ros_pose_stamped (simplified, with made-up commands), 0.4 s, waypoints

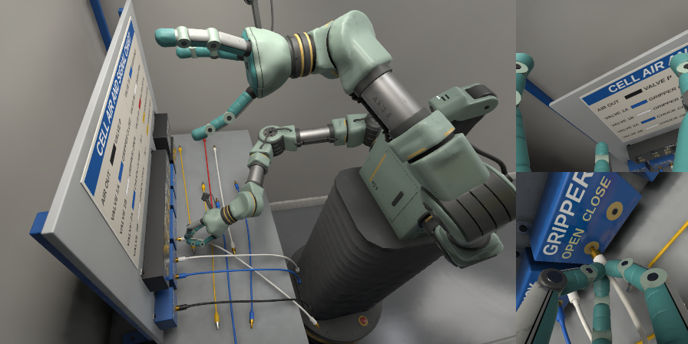R 713 -47 929, 82 3 -57, -57 -2 -82, 2, tips 0 -4 144, 9 7 147, -10 5 146. L 653 41 1536, 98 0 -17, 0 -100 0, 142, tips 0 82 147, 71 -41 147, -71 -41 147. Base. Camera 639 403 1732, -19 -65 -74, -98 20 8
right_pose: {position: {x: 0.7129, y: -0.0471, z: 0.9285}, orientation: {x: -0.638, y: 0.614, z: -0.324, w: 0.332}}
right_gripper: {position: 0.0016}
right_thumb: {thumb_x: 0.0000, thumb_y: -0.0044, thumb_z: 0.1445}
right_index: {index_x: 0.0087, index_y: 0.0069, index_z: 0.1466}
right_middle: {middle_x: -0.0096, middle_y: 0.0053, middle_z: 0.1463}
left_pose: {position: {x: 0.6534, y: 0.0410, z: 1.5360}, orientation: {x: -0.766, y: 0.001, z: -0.643, w: 0.001}}
left_gripper: {position: 0.1421}
left_thumb: {thumb_x: 0.0000, thumb_y: 0.0820, thumb_z: 0.1466}
left_index: {index_x: 0.0711, index_y: -0.0410, index_z: 0.1465}
left_middle: {middle_x: -0.0711, middle_y: -0.0410, middle_z: 0.1465}
base: {forward: 0.0000, left: 0.0000, turn_left: 0.000}

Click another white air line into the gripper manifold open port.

right_pose: {position: {x: 0.7033, y: -0.0471, z: 0.9279}, orientation: {x: -0.636, y: 0.614, z: -0.327, w: 0.333}}
right_gripper: {position: 0.0000}
right_thumb: {thumb_x: 0.0000, thumb_y: -0.0031, thumb_z: 0.1434}
right_index: {index_x: 0.0018, index_y: 0.0011, index_z: 0.1431}
right_middle: {middle_x: -0.0025, middle_y: 0.0016, middle_z: 0.1430}
left_pose: {position: {x: 0.6560, y: 0.0409, z: 1.5349}, orientation: {x: -0.766, y: 0.001, z: -0.642, w: 0.002}}
base: {forward: 0.0001, left: 0.0000, turn_left: 0.000}
